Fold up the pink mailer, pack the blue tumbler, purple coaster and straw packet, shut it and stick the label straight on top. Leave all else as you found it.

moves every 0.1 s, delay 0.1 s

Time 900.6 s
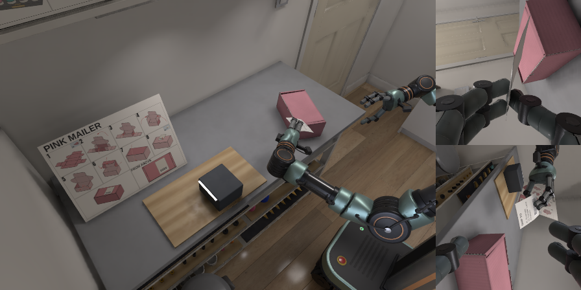C549 R643682448410529468469405502079t500451645i512548647m488548647e754680415 L572683432539521590474596489000t500507645i512495646m488493646e613670332

hold
hold
hold
hold
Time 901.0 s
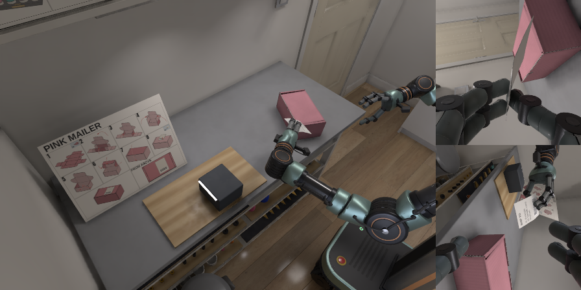C549 R642682448410529468469405502079t500451645i512548647m488548647e754680415 L571683431539520590474596489000t500507645i512495646m488493646e612670332

hold
hold
hold
R487501517496501496500 L511497524500503505500
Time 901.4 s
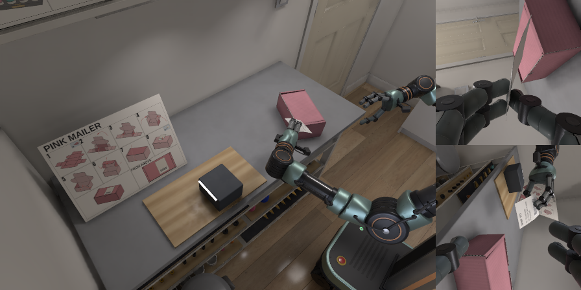C549 R642682448410529468469405502079t500451645i512548647m488548647e754680415 L571683431539520590474596489000t500507645i512495646m488493646e612670332

R473503535491503492500 L520495549499507509500
R464504547488504490500 L525494565498509511500
R465506548488504490500 L525496565497509511500
R467504544489504490500 L526495562497509512500
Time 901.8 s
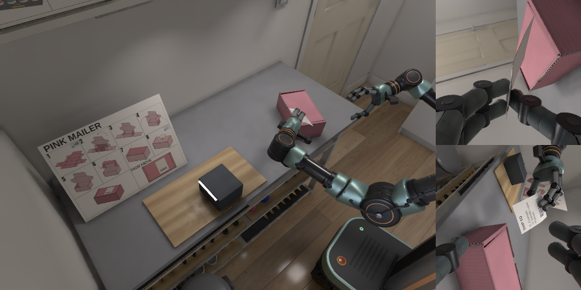C549 R630684462412534467459410515079t500451645i512548647m488548647e738682432 L578682450544527586462592491000t500507645i512495646m488493646e615669354

R469502539490505490500 L525494557497508512500
R472501535491505490500 L521502547496508512500
R475502532491504491500 L516514535495507512500i500510495m500508497
R477501528492503492500 L509525520495505513500
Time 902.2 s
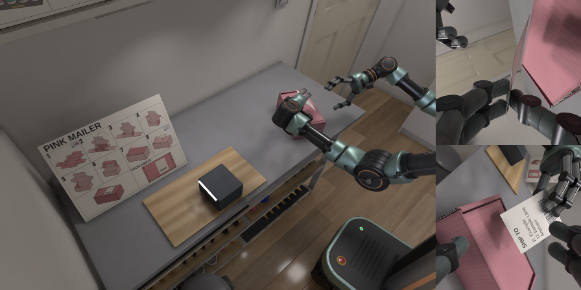C549 R619685477415541467450418529079t500451645i512548647m488548647e726679443 L587682471549536579448585493000t500507645i512495646m488493646e617664370

R481501524494503494500 L503530506495502515500
R485500518496503495500 L500524499496500516500
R489500514497503496500 L500513497497499516500
R493499509498502497500 L500505498498499513500
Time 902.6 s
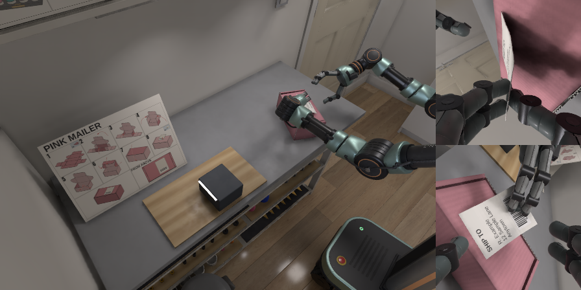C549 R610687488418546466443428539079t500451645i512548647m488548647e714673454 L588694476542553574430570490000t500507645i512495646m488493646e621664376

R496500505498501498500 L500502499498500508500
R498500502 L500500499499500504500
L500499499
hold
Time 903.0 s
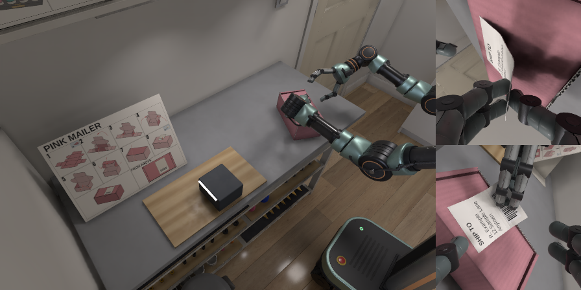C549 R608687491419547466442430542079t500451645i512548647m488548647e712672455 L588695476536558573423562488000t500507645i512495646m488493646e623665376

hold
L501499499
hold
R501499500
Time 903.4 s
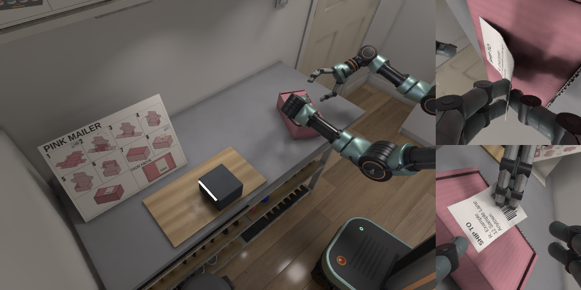C549 R608687490418547466442430542079t500451645i512548647m488548647e712672455 L588695476536558573423562488000t500507645i512495646m488493646e623664376

hold
hold
hold
R490501495 L502500499499499500500
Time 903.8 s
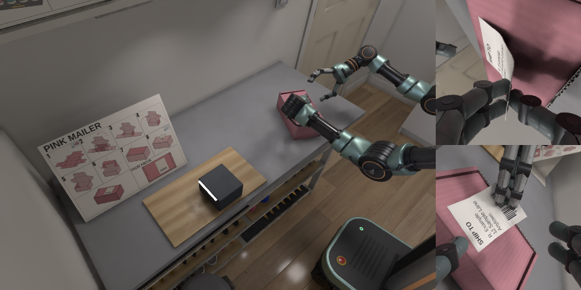C549 R608687491418547466442430542079t500451645i512548647m488548647e712672455 L588695476536558573423562488000t500507645i512495646m488493646e623664376

R480503491501499500500 L503502499499497500500
R476505489 L504503500499496500500
R477505489500499500500 L503503499499496500500
R481509491
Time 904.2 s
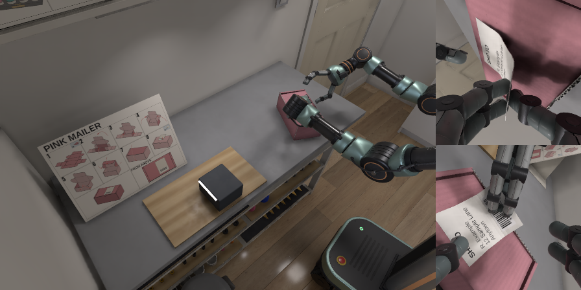C549 R602688488419547465442430541079t500451645i512548647m488548647e707670454 L589696476533559573423562485000t500507645i512495646m488493646e625666376

R487512494 L502500499
R494514496
R498511498
R500509499
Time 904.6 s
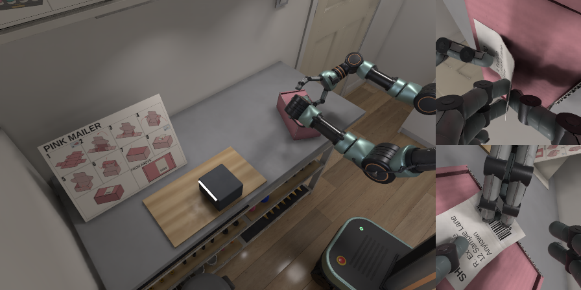C549 R595693485419547465442430541077t500454645i512548647m488548647e702668452 L589697476532559574424562483000t500507645i512495646m488493646e626666375

R500508500t500496501
R500507500t500493501 L500500500
R500506500501500500500t500490501
Rt500488501
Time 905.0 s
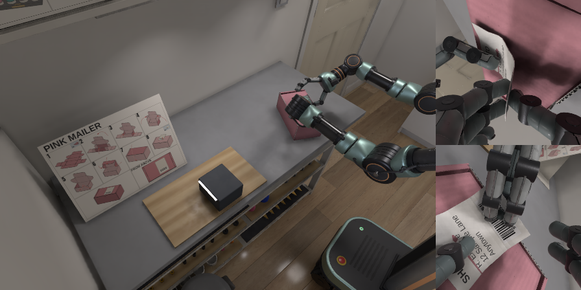C549 R595694485419547464442430541072t500458645i512548647m488548647e702668453 L589696476532559574424562483000t500507645i512495646m488493646e626666376

Rt500487500
Rt500486500 Lt500492497i500507497m500507498
Rt500485500 Lt500497499i500502499m500502499
Rt500484500 Lt500501500i500499500m500499500
